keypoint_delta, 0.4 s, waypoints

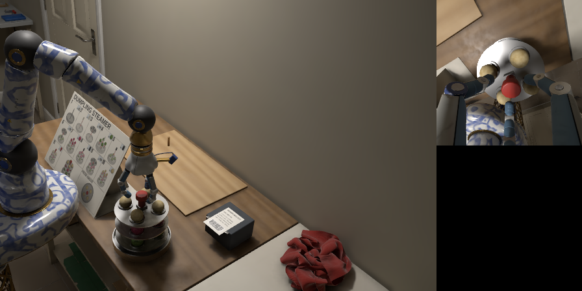R -155 804 976, 0 100 0, -29 0 -96, 60, tips 0 -38 147, 33 19 147, -33 19 146. Base. Camera 1861, 5 53 84, 100 -9 0

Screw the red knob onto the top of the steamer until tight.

R459463503501501505498501496i500500500m499500500 B500500500
